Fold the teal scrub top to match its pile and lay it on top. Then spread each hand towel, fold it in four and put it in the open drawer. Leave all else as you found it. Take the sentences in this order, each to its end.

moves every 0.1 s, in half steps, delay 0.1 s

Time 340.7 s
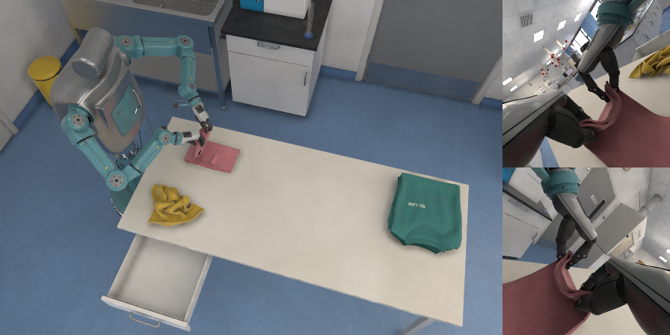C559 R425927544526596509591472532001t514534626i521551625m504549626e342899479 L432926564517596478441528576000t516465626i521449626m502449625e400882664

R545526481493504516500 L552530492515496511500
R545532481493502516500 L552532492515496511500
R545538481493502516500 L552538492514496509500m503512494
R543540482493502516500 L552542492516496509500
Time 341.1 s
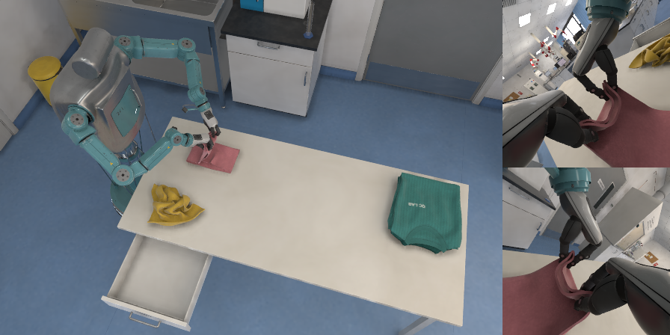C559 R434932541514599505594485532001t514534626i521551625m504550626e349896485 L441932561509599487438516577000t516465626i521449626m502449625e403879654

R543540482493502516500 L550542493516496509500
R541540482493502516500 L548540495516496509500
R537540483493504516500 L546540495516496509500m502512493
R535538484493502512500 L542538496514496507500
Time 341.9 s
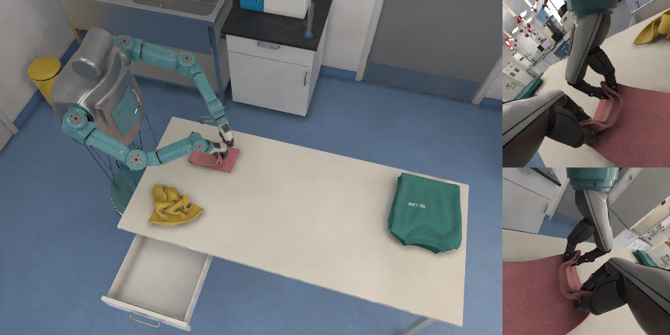C559 R448946537496600500595504531001t514534626i521551625m504550626e361891500 L456945556497600502437496577000t517465626i522450626m508449626e404880632

R525532486494500508500 L533532503511498504500
R513522487 L522522505
R504512491
hold
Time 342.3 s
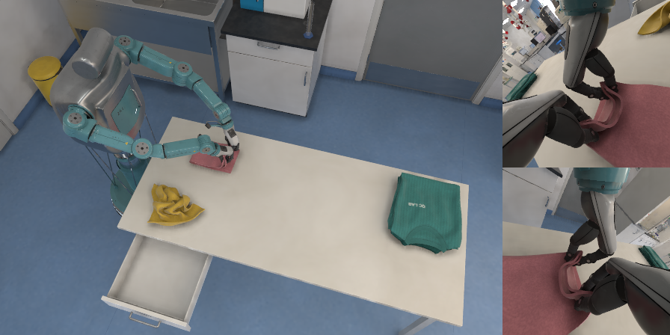C559 R453950535491600498595510531001t514534626i521551625m504550626e366887512 L461950554493600506437490577000t517465626i522450626m508449626e401882618

R498508492
hold
Rt505538482i498481490m501488493 Lt503463483i497522489m497511494
R498508492500502500500t503521491i500494496m500500496 L505508511501498498500t501480492i499507496m497501497
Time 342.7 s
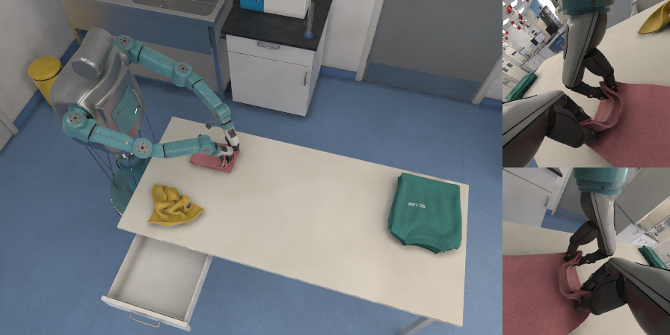C559 R453950535491600497595509531001t514534626i521551625m504550626e366887512 L461951554493600507437491577000t517465626i522450626m508449626e401882618

R499510494500504498500t501500497i500510500m501513500 L506508509499496496500t499501498i500490500m498488500
R499510496499504496500t500492499i499516501m502516500 L506510509t499509499i500484500m500487500
R503510495501504494500t500488499i499515500m501515499 L506510507497494497500t498512499i499485499m500485500
R505510497504504489500t500490500m500508499 L505510503492494494500t499510500i499489499m500491500
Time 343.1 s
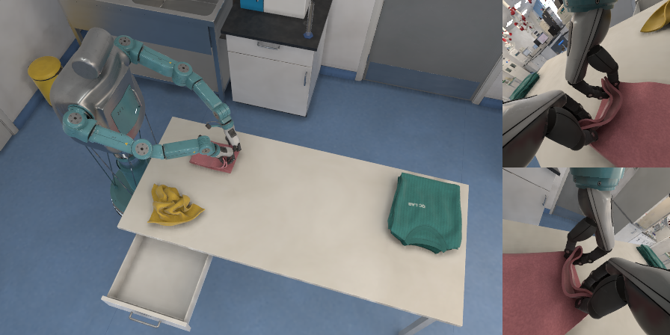C559 R453951534493600497596507529016t515532624i521563626m504563626e365889510 L462951555495600505435493576015t516468624i522438626m504438625e401883620

R507510496503506487500t500496500i500502500m500503500 L509510502491492490500t500504500i499497500m500496500
R509510496505508487500 L513508501490492490500t500500501i500501500
R513506495505506487500t500502500i500501500m500501500 L514506499490494490500t500499500
R513506495503506487500t500507499i500498499m500499499 L514508499490494490500
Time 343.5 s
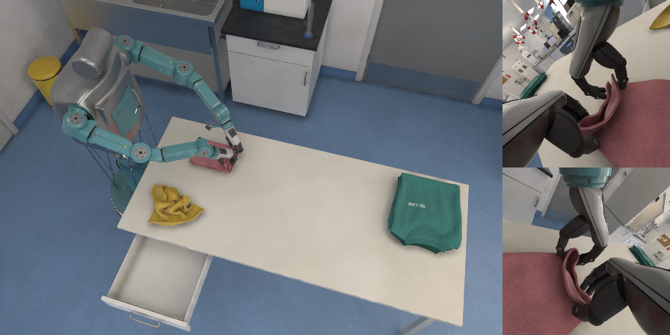C559 R455953534501600500597499525028t515525624i521568626m504568625e363891508 L464953555501600499432501573028t515475624i521432625m504432625e401884624

R512506497503504487500t500501500i500499500m500499500 L512506497492496492500
R513506495503504487500 L512504497492496492500
R515504494503504487500 L514502497490494490500
R515502494503506487500 L514504497490494490500
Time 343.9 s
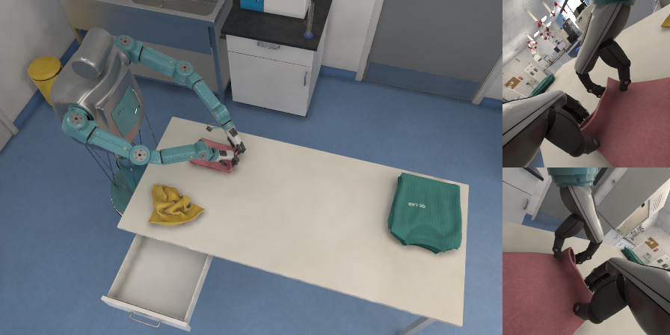C559 R458954532510599502597490521024t515528624i521567625m504568625e362893507 L467954554507599493429510570026t515474624i521433625m504432625e401886625

R518502496503506487500 L518504498491496490500
R521500493501506485500 L520502497491496490500
R521500491501504485500 L520498497491496490500
R518498490503504485500 L518498498490494490500e500502498
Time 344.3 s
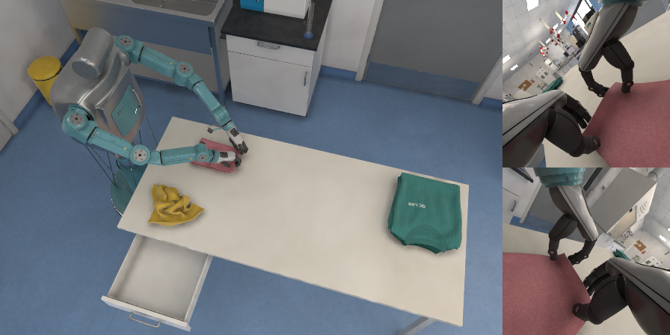C559 R463954531521598503596479517025t515527624i521567625m504567625e361895509 L472954553516598486428521566027t515474624i521433625m504432625e400889625

R510490490502504489500e497500486 L511490502492496492500
R499476486 L502476508
R491460486 L495460515
R485450487 L491448523
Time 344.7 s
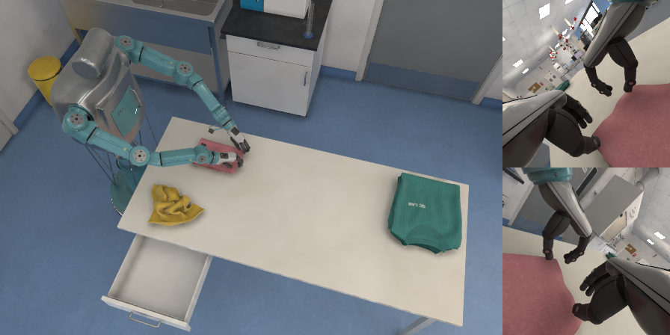C559 R464951529527596504595473515025t515527624i521567625m504567625e360895503 L473951554521596482428527563027t515474624i521433625m504432625e401887631

R479450490500500502500 L485448526500500502500
R474456496499500506500 L481456525503500505500
R469462501500500508500 L474464522506500507500
R464466504500500508500 L466466522506500507500
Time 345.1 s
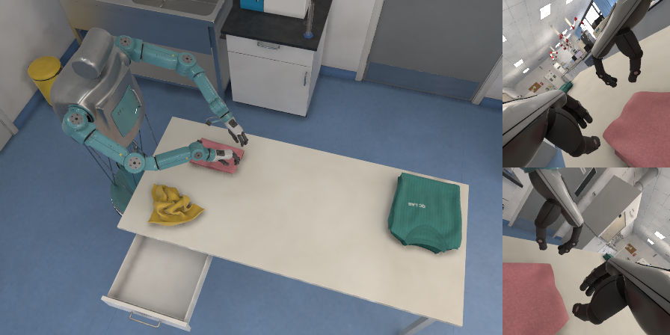C559 R460941527525597503596475515025t515527624i521567625m504567625e357894495 L470941559519597483427525564026t515474624i521433625m504432625e403883642

R456468504498500511500 L456468524508500506500
R448470506498500511500 L449470526508500508500e503476547
R440472508498500511500 L443474528506500509500e501476547
R435478511498500511500 L436478527506502509500
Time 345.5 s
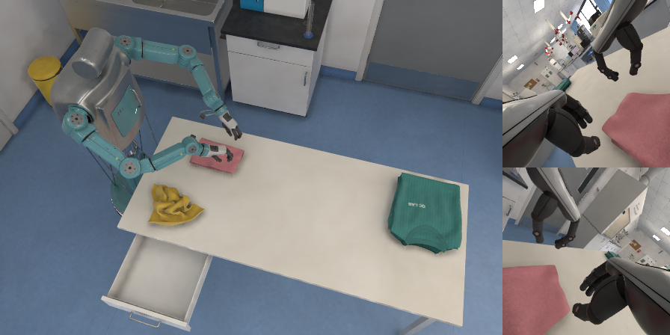C559 R451935528519598502597481515025t515527624i521567625m504567625e354894489 L462935564515598488426519564026t515474624i521433625m504432625e404880649

R447484510500498508500 L448482522506502507500
R472494504
L494498501
R500502500500500502500
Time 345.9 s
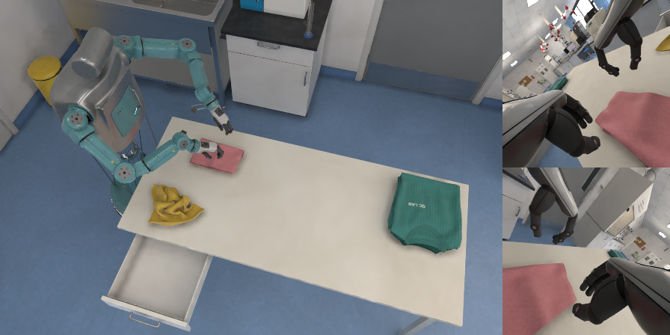C559 R440931529515599502598485515025t515527624i521567625m504567625e349894484 L452931568511599491426514565026t515474624i521433625m504432625e403878657

hold
R497500505t500496500i500503500m500503500 L497500505t500503500i500496500m500497500
R476502522500506500500t500491500i500509500m500509500 L475502526498500499500t500509500i500491500m500491500
R454506539500510498500t500486500i500514500m500514500 L452502550497502497500t500509500i500491500
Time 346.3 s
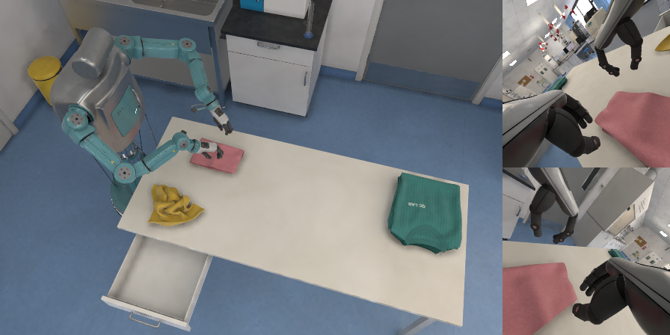C559 R440931530514599502598486515029t515525624i521569625m504569625e349895484 L451931569511599491426514565030t515475624i521431625m504431625e402878659

R441508548500512498500e482524502 L441500563495502495500
R443510546500512498500e485524506 L440500561495502495500
R448512543500512498500e488526511 L444502558495504497500
R452516542500512498500 L448502557497504497500
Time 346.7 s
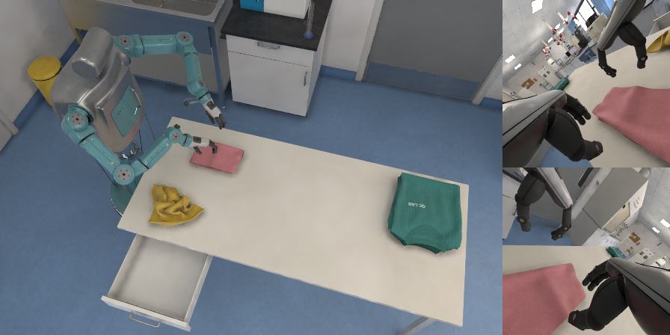C559 R428933539516599501599484506054t515513624i521581625m504582625e346901485 L439931581515598487427519566045t515483624i521423625m504423625e395879676

R458514540501512498500 L449500557497504497500
R463516535500512498500 L451500556495502497500
R466518532500510498500 L453502554495502495500
R470520531500510498500 L455502554495504495500
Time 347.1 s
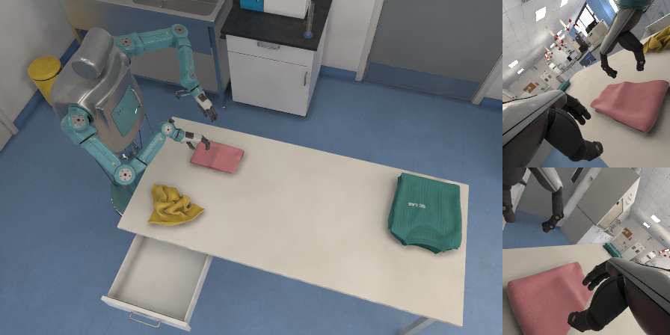C559 R421936547518598500598482498054t515512624i521582625m504582625e344905489 L430931592517597484429523567045t515483624i521423625m504423625e388879686

R472522529500510498500 L457504553492512494500
R476526528500508498500 L461508552490518492500
R479526525500508498500 L463514552488522493500
R481530525500510498500 L464518549488522491500
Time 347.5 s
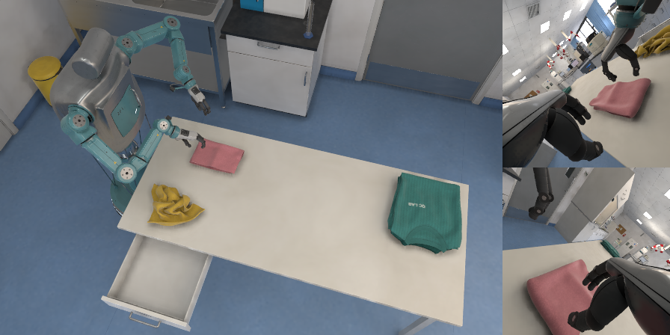C559 R415940553519598498598481492055t515512624i521582625m504582625e342910494 L421932602521595477436531570045t515483624i521423625m504423625e377875699

R484532520500510498500 L466520549488522491500
R488530519500508498500e496514519 L469520544488520491500
R493520512e498506511 L480516529493514496500
R497506505500502500500
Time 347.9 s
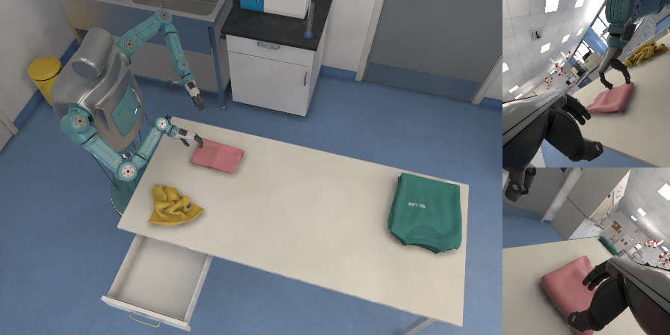C559 R411947557520598497597479485055t515512624i521582625m504582625e341914499 L414935612523591465450542576045t515483624i521423625m504423625e365871707

hold
R501500498
L500500500
R502506500
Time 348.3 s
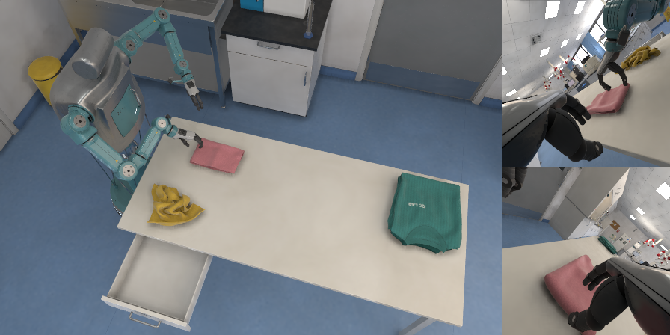C559 R411948558520598497597479484055t515512624i521582625m504582625e341915500 L413936613522591464452542577045t515483624i521423625m504423625e364870708

R502516501500502500500
R502526501500504500500
R504528501
R504528501500504500500
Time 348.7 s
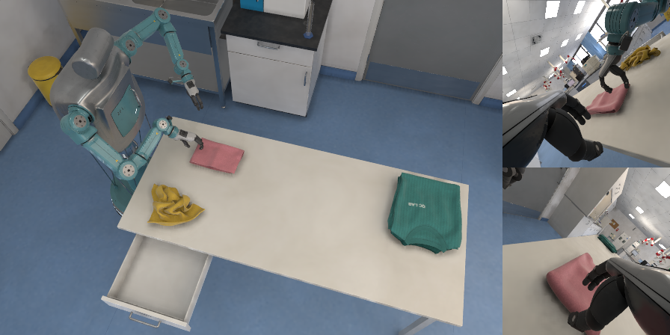C559 R412952558520598496596479483055t515512624i521582625m504582625e340916501 L413936613522591464452542577045t515483624i521423625m504423625e364870708

R504526501500504498500
R505526503500504498500
R504528501
R502522501500502500500
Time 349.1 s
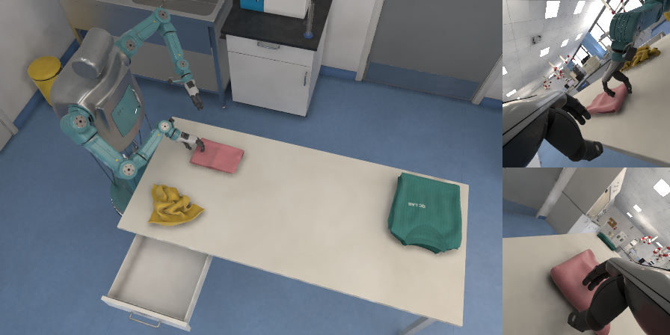C559 R413958558521598495596479480055t515512624i521582625m504582625e339918503 L413936613522591464452542577045t515483624i521423625m504423625e364870708

hold
hold
hold
Rt500506500i500495500m500495500
R502502500500500498500
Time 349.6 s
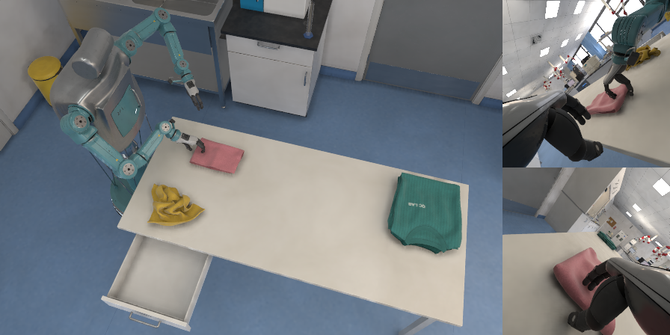C559 R413959558521598495596479480053t515513624i521581625m504581625e338918504 L413936613522591464452542577045t515483624i521423625m504423625e364870708

R504502499i500495500m500495500
R502502500499500496500t500504500i500495500m500495500
R502500500499500494500t500503500i500495500m500495500
R502500500499500494500t500503500i500494500m500495500
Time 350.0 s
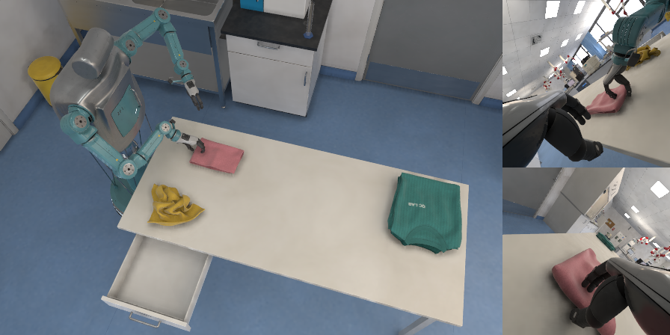C559 R414959558523597495595476480042t515519624i521576626m504576625e338918504 L413936613522591464452542577045t515483624i521423625m504423625e364870708

R504500499498500492500t500503500i500494500m500495500e501498498
R504502499498500492500t500503500i500494500m500495500
R504502499497500488500t500503500i500494500m500494500
R502502500499500486500t500504500i500494500m500494500
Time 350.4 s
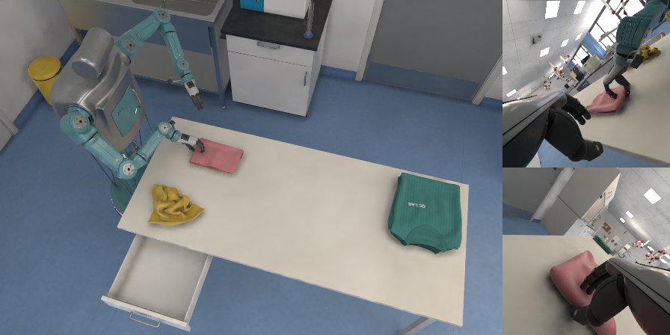C559 R415959558529596493593470480033t515522624i521570626m504571626e338918503 L413936613522591464452542577045t515483624i521423625m504423625e364870708

R502502500497500486500i500493499m500494499
R502502500496500484500t500504500i500493499m500494499
R502502500495500479500t500504500i500494499m500494499
R502504500494500475500t500504500i500495500m500495500
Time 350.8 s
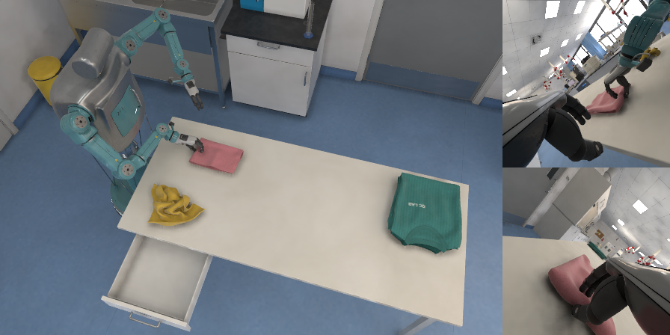C559 R415959558540591491589459481023t515525624i521562625m504564625e336919504 L413936613522591464452542577045t515483624i521423625m504423625e364870708

R502504500494500473500t500504500i500496500m500495500
R500506500494500473500t499504500i500495500m500495500e491508506
R500506500494500473500t499505500i500494500m500494500
R502506500496500474500t499500500i500493499m500494499
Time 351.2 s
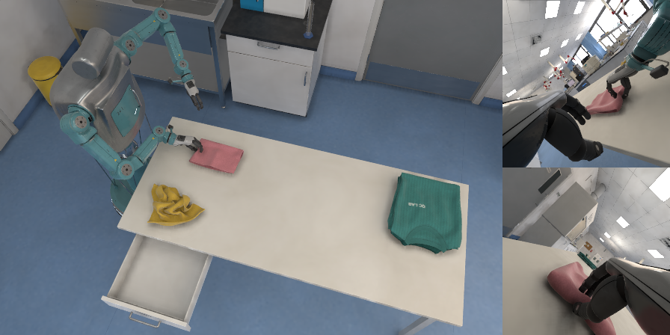C559 R416958558558580487578440483016t516529625i521559626m504560626e333921505 L413936613522591464452542577045t515483624i521423625m504423625e364870708

R502506500496500481500i500492499m500493499
R502506500497500486500i500491499m500492499
R502508500498500492500i500493499m500492499
Ri500498499m501491499
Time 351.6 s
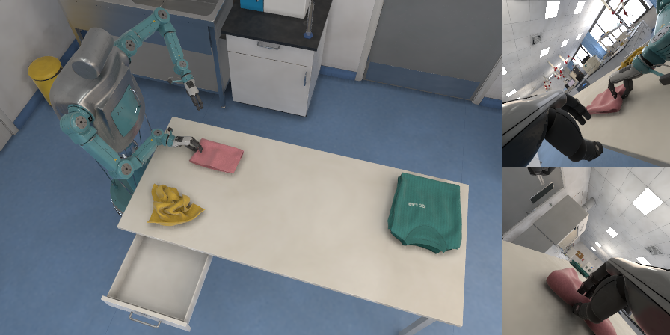C559 R416958558567573486572432485013t515527624i522555627m503556627e332922506 L413936613522591464452542577045t515483624i521423625m504423625e364870708

Rt500509498i499491497m501494497
Rt502522494i498482493m501491494
Rt503533487i497474488m501487491
Rt504535485i496474487m501486492
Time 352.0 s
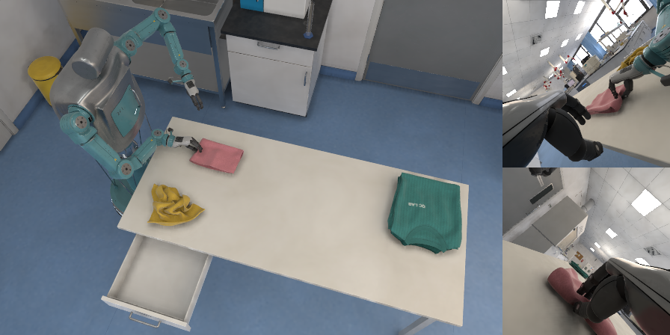C559 R417959558567573486571432485007t516530624i523552626m504554626e332922506 L413936613522591464452542577045t515483624i521423625m504423625e364870708

hold
Ri496474487
Rt503534485m499485493
R502498500
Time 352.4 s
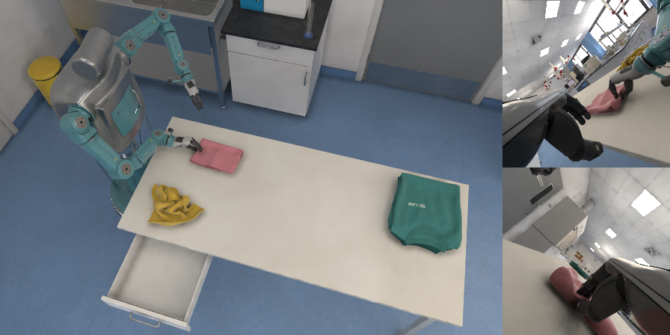C559 R417959558567573486571431485005t515532624i522551626m506554626e332922506 L413936613522591464452542577045t515483624i521423625m504423625e364870708

R504488499501500504500t504534485i496474486
R505478497501500506500m500484491
R505472497501502506500i496474486
R506470499501502504500
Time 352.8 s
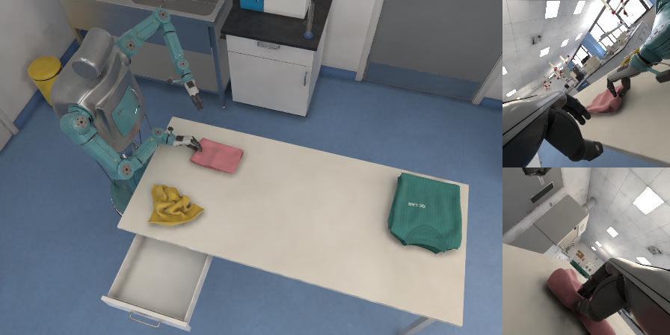C559 R417956557565575486573433484005t515532624i522550625m506553627e333922505 L413936613522591464452542577045t515483624i521423625m504423625e364870708

R508470500501500504500t504535485m499484492e514488491
R510470498501500506500
R510468498501500506500
R510466498502500508500t505536484m501483491
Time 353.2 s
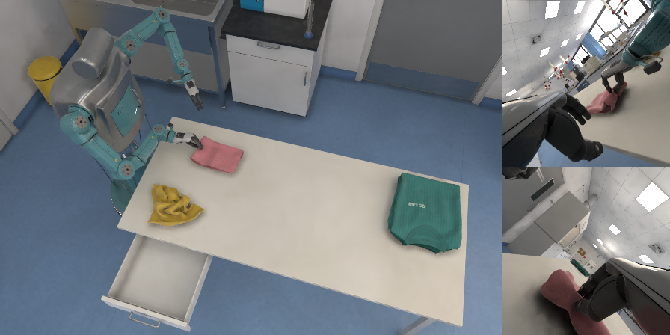C559 R419949557562577486576437483004t514532624i521550625m504553627e335920503 L413936613522591464452542577045t515483624i521423625m504423625e364870708

R512466497502500508500
R513466495502500508500
R515464494501500506500
R515464494502500508500
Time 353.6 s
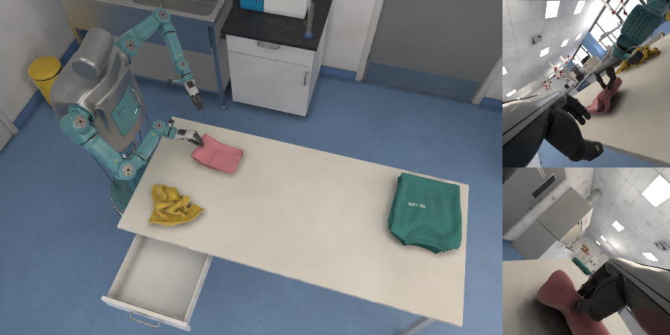C559 R421941556557581487579441483004t515532624i521549625m504552627e338917502 L413936613522591464452542577045t515483624i521423625m504423625e364870708

R516462496502500508500
R518460496502500508500e526480496
R518460496501500506500e526478496
R514468497501500506500
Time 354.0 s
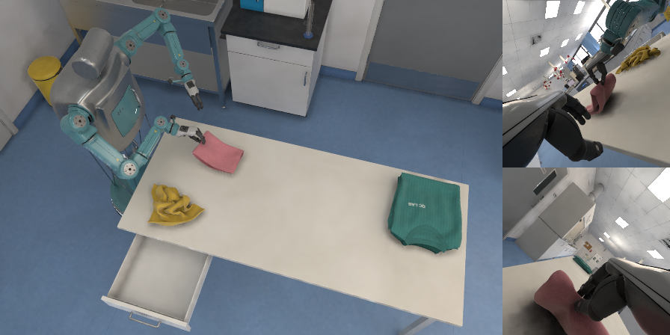C559 R425933555553584488582446482004t515532624i521549625m504552627e343914501 L413936613522591464452542577045t515483624i521423625m504423625e364870708

R508484498
R502496500
hold
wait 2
R512484497 L501490496502502501500
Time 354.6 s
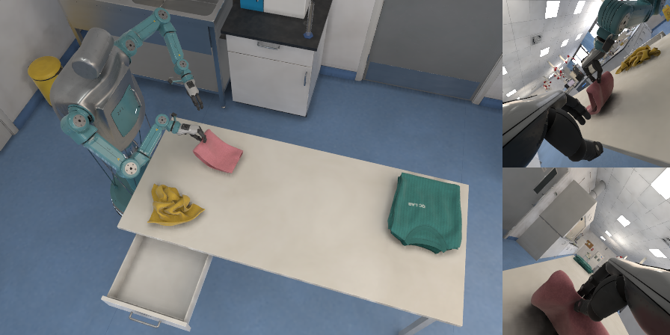C559 R426931555552585489583447482004t515532624i521549625m504552627e344913501 L413936613522591464452542577045t515483624i521423625m504423625e364870708

R523468495500500502500 L503480493
R529458491 L502474491504502501500
R528458489500502502500 L500474492505502503500
R526458488500502502500 L502474491505502503500
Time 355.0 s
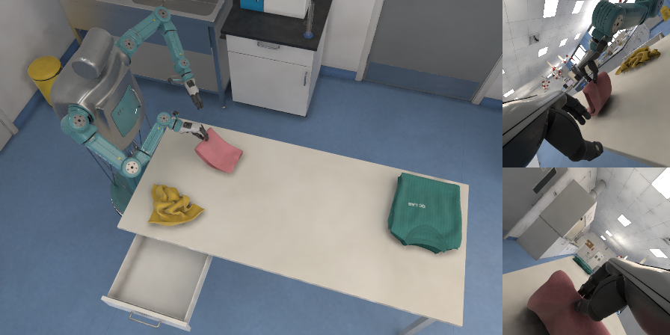C559 R430926554551585489583448482004t515532624i521549625m504552627e347910501 L413933612521591466453540578045t515483624i521423625m504423625e365868707

R524458488501502504500 L502474491505504503500
R522456487e524474497 L502474491505504503500
R520456487e523472495 L500474492505502503500
R519454485500502502500 L500476490505502503500
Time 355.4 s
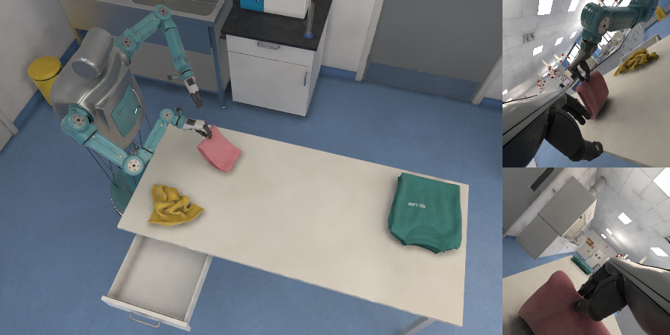C559 R435916551549586489584450480004t514532624i521549625m504552627e352904501 L414927610518593469454536581045t515483624i521423625m504423625e367865707

R519452483 L500474490504502501500
R518450481500500502500 L502474491504504501500
R515450478500500502500 L502474491505504503500
R513448476500502502500 L502474491e511484495
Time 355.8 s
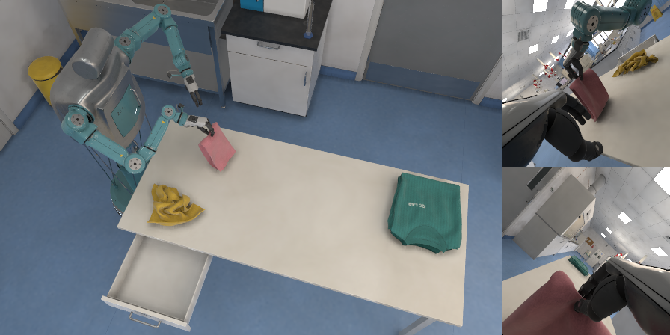C559 R439906548548587489585451480004t514532624i521549625m504552627e356899500 L414922609516595472455533583045t515483624i521423625m504423625e369864706

R513450476500502502500 L502474491505502503500e511486495
R509452475500502502500 L502474491505502503500
R504458474501502504500 L500476490505504503500
R500460473 L502474489504504501500
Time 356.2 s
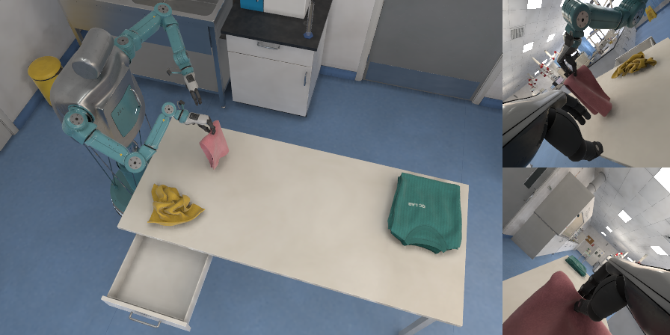C559 R441897543546588488585452478004t514531624i521549625m504552627e358895498 L414917607514596474456529585045t515483624i521423625m504423625e370862705

R498462472e504476481 L502474491504502501500
R495466470500502502500 L502474491505502503500
R495468468 L502476491505502503500
R492468467500502502500 L502474491505502503500
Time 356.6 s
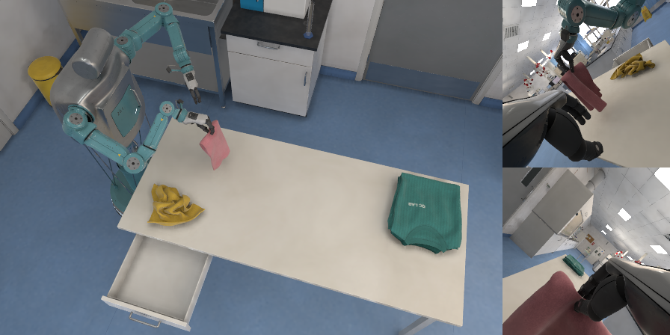C559 R441889537545589488586454477004t514531624i521549625m504552627e359890495 L414912605512597477457526587045t515483624i521423625m504423625e373860704

R491468463 L502474491505502503500
R489470461500502502500 L502474491505504503500
R489472460 L502474491
R489476460500502502500 L502474491502502501500
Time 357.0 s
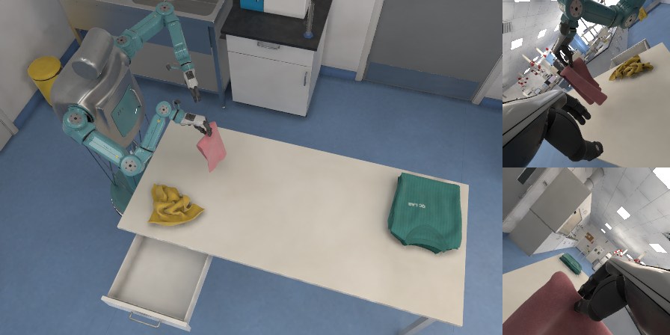C559 R439883530544589488586455476004t514531624i521549625m504552627e358888490 L414906604510598480458522588045t515483624i521423625m504423625e376859702

R486476458 L500476492505502503500
R482478457500502502500 L500474490505504503500
R482482457e482488467 L502476491504504501500
R487490472 L501486496
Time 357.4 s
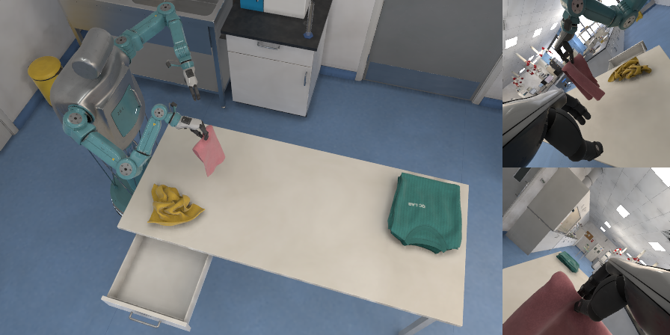C559 R435877520542590488586456475004t514531624i521548625m504552627e354885483 L415900601507598483460518590045t515483624i521423625m504423625e379856700

R495496489 L500494498
hold
hold
hold
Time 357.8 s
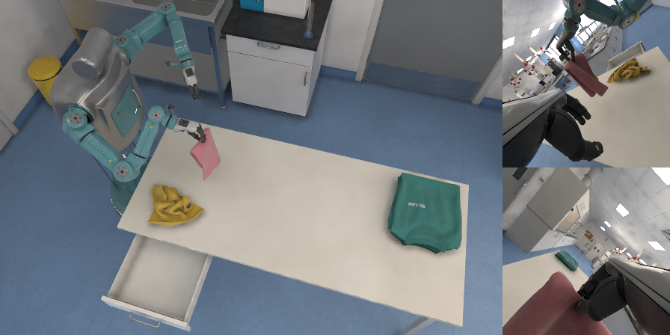C559 R434877517542590488586456475004t514531624i521548625m504552627e354885482 L415899601508598484461518590045t515483624i521423625m504423625e379856699

R500498500
hold
hold
hold
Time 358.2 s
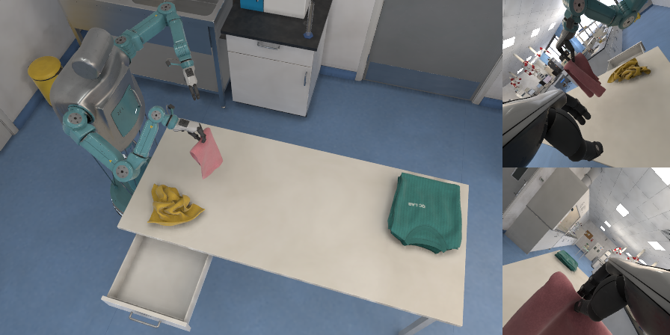C559 R434876517542590488586456475004t514531624i521548625m504552627e354885482 L415899601508598484461518590045t515483624i521423625m504423625e379856699

hold
hold
hold
hold
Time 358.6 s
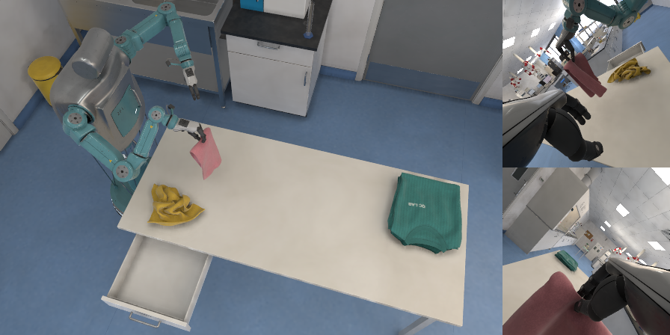C559 R434876517542590488586456475004t514531624i521548625m504552627e354885482 L415899601508598484461518590045t515483624i521423625m504423625e379856699

hold
hold
hold
hold
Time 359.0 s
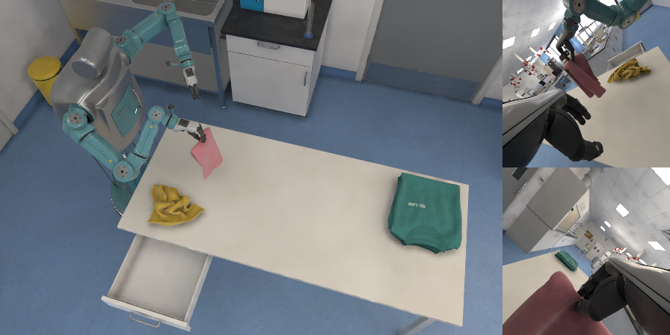C559 R434876517542590488586456475004t514531624i521548625m504552627e354885482 L415899601508598484461518590045t515483624i521423625m504423625e379856699

hold
hold
hold
hold
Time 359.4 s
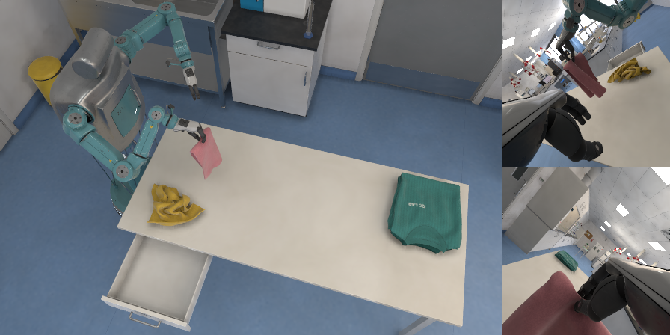C559 R434876517542590488586456475004t514531624i521548625m504552627e354885482 L415899601508598484461518590045t515483624i521423625m504423625e379856699

hold
hold
hold
hold
